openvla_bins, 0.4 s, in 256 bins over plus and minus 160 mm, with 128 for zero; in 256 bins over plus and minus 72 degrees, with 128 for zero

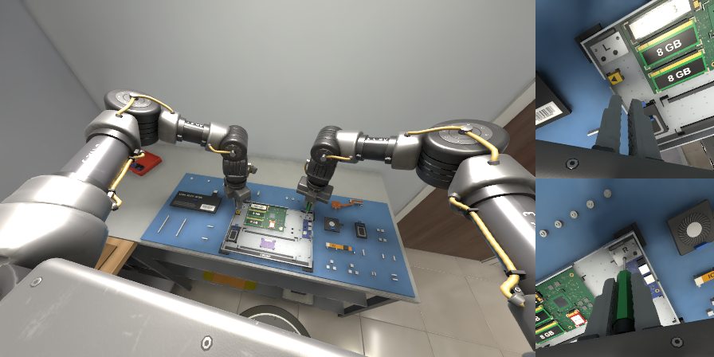R 159 102 681, -1 67 74, 90 33 -30, 16. L -117 104 704, -8 71 70, 61 59 -53, 9. Base. Head 14 48. Camera 691, 0 -67 -74

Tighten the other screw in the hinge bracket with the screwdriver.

128 128 128 128 185 191 0 128 128 128 128 128 128 22 128 128 128 128 128
